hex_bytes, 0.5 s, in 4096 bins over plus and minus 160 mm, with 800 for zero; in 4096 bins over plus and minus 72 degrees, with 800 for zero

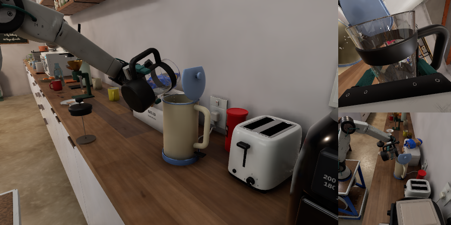R -58 144 644, 59 6 -81, -25 -94 -25, 95. Camera 436, -1 34 94, 100 2 0

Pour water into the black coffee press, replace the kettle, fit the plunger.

6A17A683C8577FC9B73AC
